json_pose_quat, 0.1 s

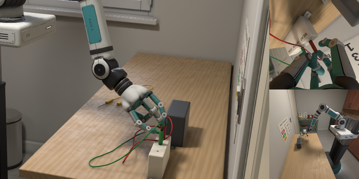R 702 -232 126, 79 -20 -57, 56 -14 82, 20, tips 0 28 100, 33 -11 147, 10 12 149, -5 10 149, -33 -11 147. Camera 905 -1525 658, -21 93 -31, 97 24 6
{"arm": {"position": [0.702, -0.232, 0.126], "rotation": [0.365, 0.699, 0.546, 0.281], "gripper": 0.020, "thumb": [0.000, 0.028, 0.100], "index": [0.033, -0.011, 0.147], "middle": [0.010, 0.012, 0.149], "ring": [-0.005, 0.010, 0.149], "little": [-0.033, -0.011, 0.147]}}

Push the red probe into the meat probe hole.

{"arm": {"position": [0.703, -0.231, 0.119], "rotation": [0.359, 0.702, 0.549, 0.278], "gripper": 0.005, "index": [0.033, -0.010, 0.146], "middle": [-0.001, 0.009, 0.145], "ring": [0.004, 0.000, 0.143]}}
